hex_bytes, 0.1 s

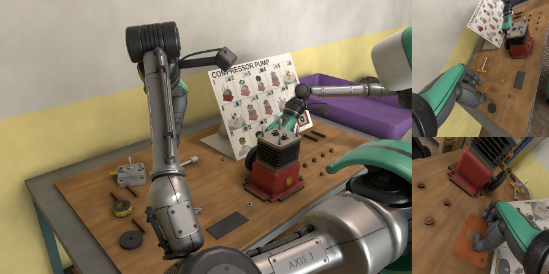R 252 572 980, -1 100 -1, -74 -2 -67, 27, tips 16 18 107, 16 76 107, 6 44 74, -10 41 66, -22 39 60. L -54 291 578, -1 100 0, -4 0 -100, 11, tips 15 -28 124, 15 -65 125, 7 -43 74, -10 -40 66, -21 -39 59. Base. Camera 578, 0 46 89, 100 -1 0

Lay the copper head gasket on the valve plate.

8047FC80D800800800B77800800800800800800800800800800800800800800800800800800800800800E25800800800800800800800800800800800800800800800800800800
